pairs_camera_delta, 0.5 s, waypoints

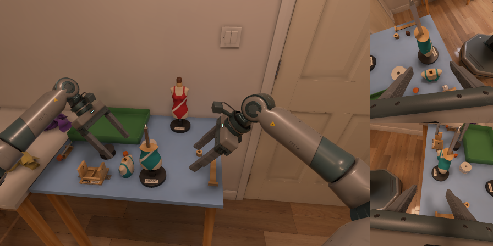R 38 108 707, -59 57 57, 17 -60 78, 86. L -252 82 817, 57 75 35, -31 58 -75, 107. Base. Camera 719, -1 -80 -60

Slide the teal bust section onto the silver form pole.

R: position x=+34 y=+19 z=-18 rotation rx=-0.3 ry=+1.3 rz=+2.2 | L: position x=-4 y=+2 z=+14 rotation rx=+0.3 ry=-2.1 rz=+0.9 | base forward=+0 left=+0 turn_left=+0.0
